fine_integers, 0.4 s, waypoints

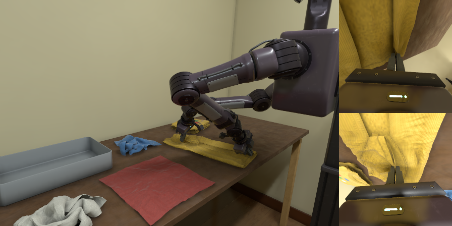R 590 84 831, 38 -20 -90, -17 95 -28, 2. L 258 -46 824, -9 -68 -73, 13 -73 67, 3. Base. Camera -195 935 1271, 70 -67 -25, -69 -73 2
58964,8408,83085,-3073,27386,-3496,245,25818,-4575,82396,23857,1151,-1669,271,0,0,0

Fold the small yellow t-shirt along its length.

58996,8399,83024,-3061,27369,-3462,17,25831,-4752,82354,23855,1152,-1670,535,-1,-2,0
